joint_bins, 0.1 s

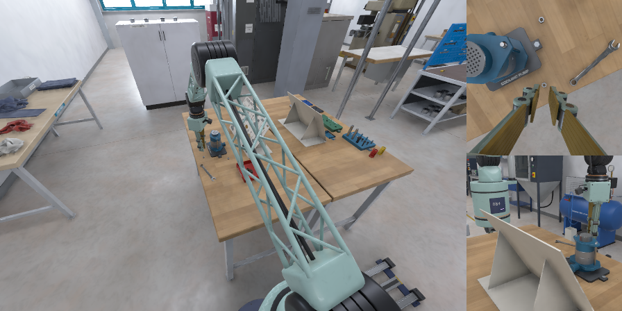R joints -4 63 67 0 50 -52, 1016 62 98, 0 0 -100, -82 57 0, 22. Torso joints 281. Camera 59 182 858, 70 -25 -66, -34 -94 0

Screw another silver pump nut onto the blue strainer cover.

128 131 128 128 125 128 31 128
